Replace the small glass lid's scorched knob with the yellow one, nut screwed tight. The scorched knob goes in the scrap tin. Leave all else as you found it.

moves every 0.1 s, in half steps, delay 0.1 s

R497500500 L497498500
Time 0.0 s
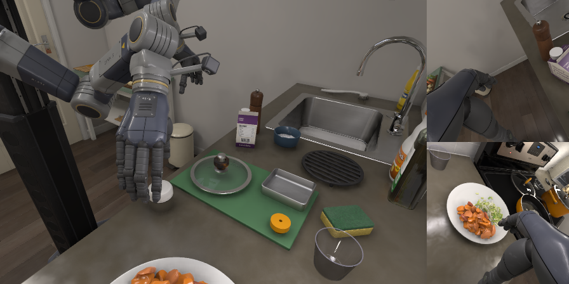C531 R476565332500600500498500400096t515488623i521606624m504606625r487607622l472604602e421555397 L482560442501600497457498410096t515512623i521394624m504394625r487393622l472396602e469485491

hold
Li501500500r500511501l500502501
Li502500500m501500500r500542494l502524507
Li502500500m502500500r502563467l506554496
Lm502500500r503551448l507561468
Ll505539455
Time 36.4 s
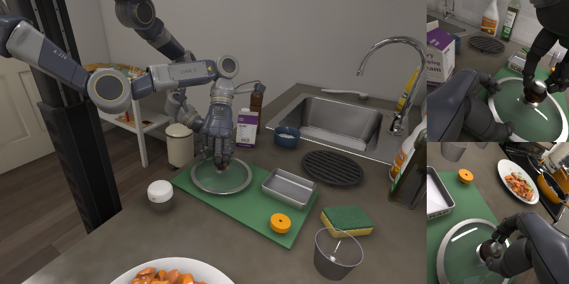C531 R507592386500600500487500401032t515523625i524570625m506570625r490541566l479539560e439547384 L503604405515561422401509487062t519490624i523414625m509413625r490459564l479461558e469559516

Rt500506500i500495500m500495500
R497500498t500506500
R497500498503498500500t500506500i500495500m500495500
Rt500501500i500495500m500495500
Ri500495500m500495500
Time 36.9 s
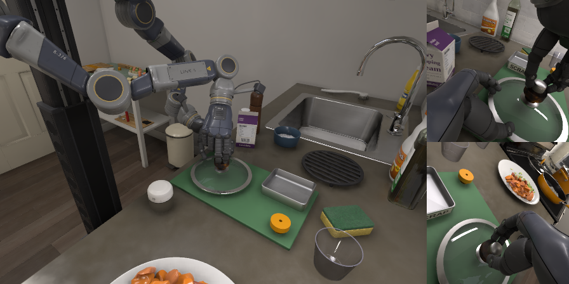C531 R507592386500600501488501401022t515528625i524565626m506565625r490541566l479539560e438547383 L503604405515561422401508487062t519490624i523414625m509413625r490459564l479461558e469559516

Ri500494500m500499500
R498500499500498500500t500503499i500498500m500499499
R497500500500496500500t500510498i499498499m500496498l500500499
R497500500500486500500t501516496i499496498m500493497r500500497l500500497
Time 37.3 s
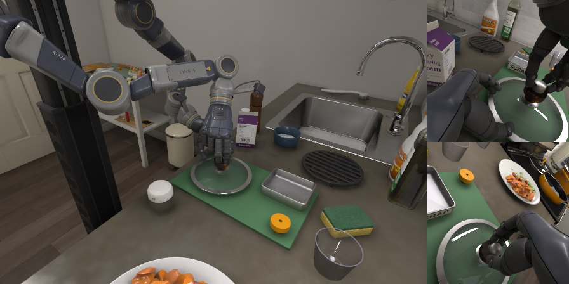C531 R507592386500600501488501401021t515527625i524561626m506564626r490541566l479539560e438547383 L503604405515561422401508487062t519490624i523414625m509413625r490459564l479461558e469559516

R497500500500474500500t501514497i499495498l501500497
R498500499500456500500t500513497i499494498
R498500499500438500500r500500497l501501497
R497498498500418500500e454540434
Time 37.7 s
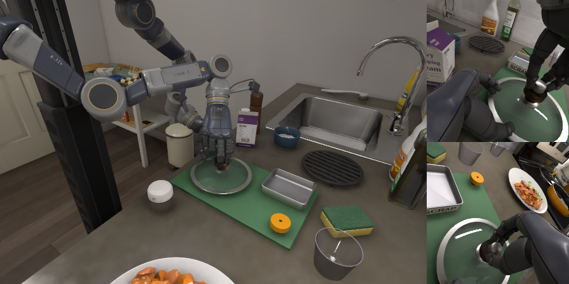C531 R507592386500600501508501400018t516529625i524561625m507563625r491540563l479539557e435552379 L503604405515561422401508487062t519490624i523414625m509413625r490459564l479461558e469559516

R496500499500402500500t499513496r499500497
R496500499501396498500t499515496i499493498m499493498r499500497l500500498
R496500499501396498500t499516495m499492497l500500498e437528431
R496500499501394498500t499517495i499492498m499491497r500501497l500500498
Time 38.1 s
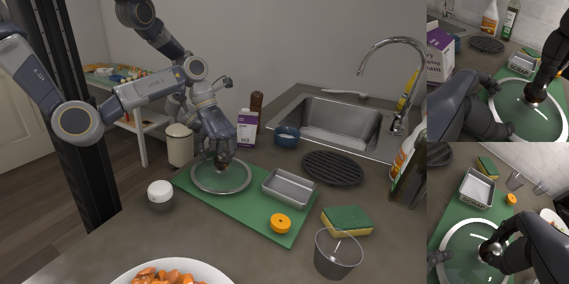C531 R507592386499600501576501435018t517529625i524561625m506563625r490540559l479540554e420562361 L503604405515561422401508487062t519491624i523414625m509413625r490459564l479461558e469559516

R496500499500394500500l500501498
R498500499501396498500t498516495i498492497e466496448
R498500499501400498500
R498500496501400498500r500501499l500501499
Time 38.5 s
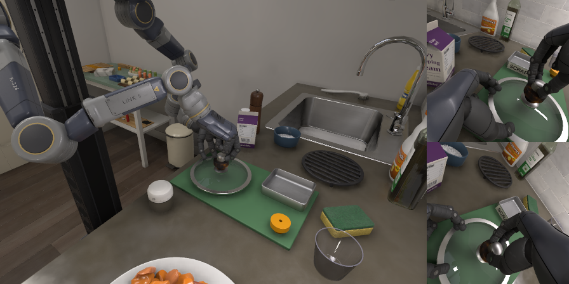C531 R506592387499600500600501499017t516530625i524561626m505563626r490541557l479541552e413562352 L503604405515561422401508487062t519491624i523414625m509414625r490459564l479461558e469559516

R500500497502400501500
R500500497502400501500
R500498497503400500500
R500500497503400500500
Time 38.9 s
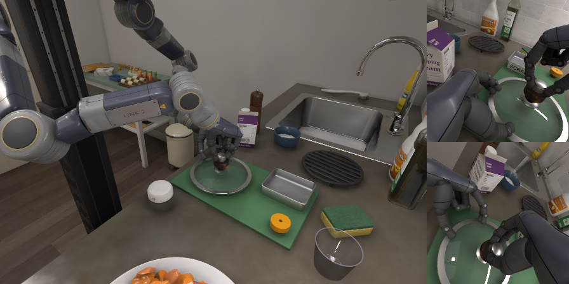C531 R506592387500600499574501567017t516530625i524561625m505563626r490542556l478542551e416555346 L503604405515561422401508487062t519491624i523414625m509414625r490459564l479461558e469559516

R502500497502400501500
R501498498502410501500
R502498501502428501500
R502498501500456500500
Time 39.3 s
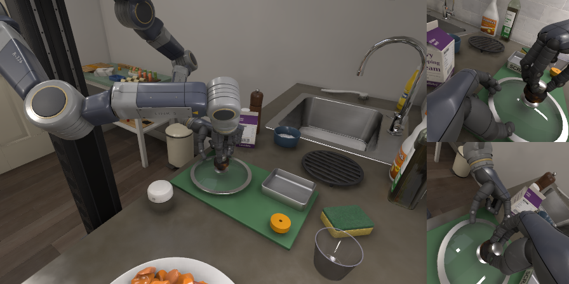C531 R506592386500600500505500600017t516530625i524561625m505563626r490542556l478542551e435540355 L503604405515561422401509487062t519490624i523414625m509413625r490459564l479461558e469559516

R499498502500482500500
hold
hold
hold
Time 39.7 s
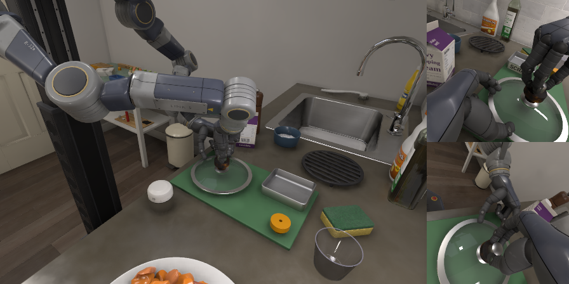C531 R506592386500600500491500600017t515530625i524561625m505563626r490542556l478542551e437538357 L503604405515561422401509487062t519490624i523414625m509413625r490459564l479461558e469559516

hold
R499498502
hold
R499498502
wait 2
Rt498511497i499495499m501493498r500501500
Rt499503499i500499499m500498499
R497498500500502500500t500499500i500501500m500501500r500499500
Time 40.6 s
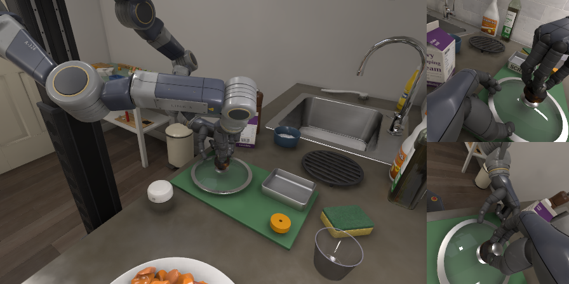C531 R506591386500600500491500600018t515529625i524561625m506563626r490543556l478542551e437538357 L503604405516561422401509487062t519490624i523414625m509413625r490459564l479461558e469559517

R497498500500504500500t500498500i500502500m499502500r500499500
R497498500500512500500t500498500i500504500m500504500
R498500499500524500500t500497500i500505500m500505500
R497502498500544500500t500495499i500507500m500505499r500499504l500499501e461532462
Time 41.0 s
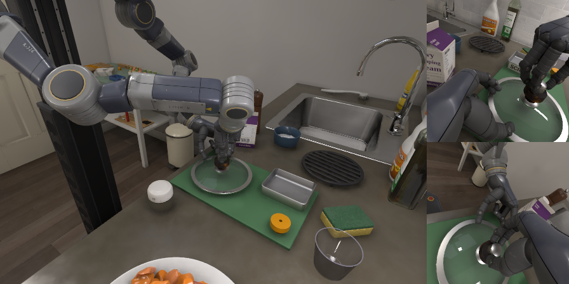C531 R506591387500600500498500600024t515526625i524564625m505566626r490542556l478542551e436539356 L503604405515561422401509487062t519490624i523414625m509413625r490459564l479461558e469559517

R498502499500564500500t500497499l500498505
R498500499500584500500t500499500m501502500r500499507l500499504
R497498500500598500500l501498504
R497498500500600500500i500501500r500500504l501499504
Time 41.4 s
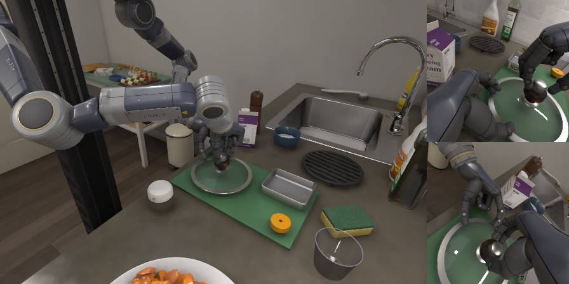C531 R506592386500600499549501587033t515523624i524570625m506571625r491540562l478540555e424548348 L503604405515561422401509487062t519490624i523414625m509413625r490459564l479461558e469559517

R499498502501598498500l501499504
R500498503501596498500r500500502
R500498503502596501500
R502500501502600501500
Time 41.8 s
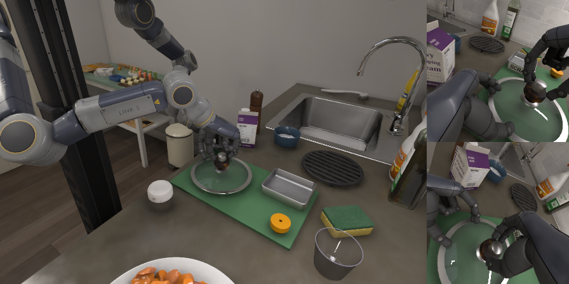C531 R506591387500600501597500524033t515523625i524570625m506571626r491540565l479539559e413560348 L503604405515561422401509487062t519490624i523414625m509413625r490459564l479461558e469559516

R500500500499604502500e522512541
R500500500499606502500
R503500500497606500500
R501500498499606502500e563478564
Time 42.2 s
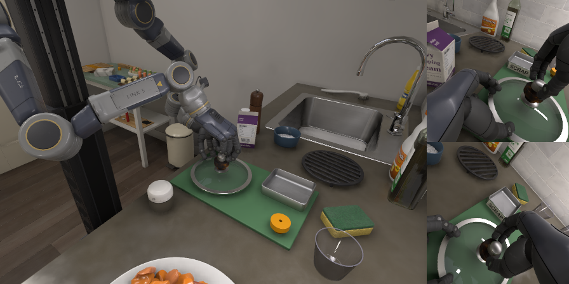C531 R506591387500600501590501457033t515523625i524570625m506571626r491540566l479539559e416562355 L503604405515561422401509487062t519490624i523414625m509413625r490459564l479461558e469559516

R501500498499608502500
R501500498499608502500
R498500499499606502500
R498498499499592502500
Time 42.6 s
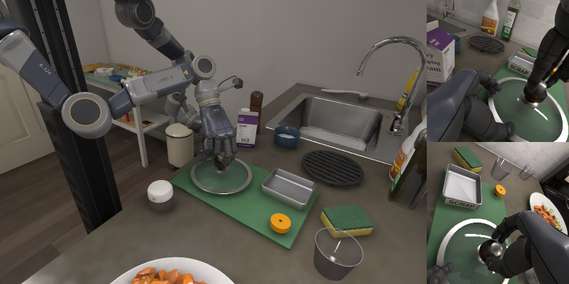C531 R507592386501600501532501405033t515523625i524570625m506571626r491540566l479539559e430556370 L503604405515561422401508487062t519490624i523414625m509413625r490459564l479461558e469559516

R497498500499572502500
R497498500499546502500
hold
hold
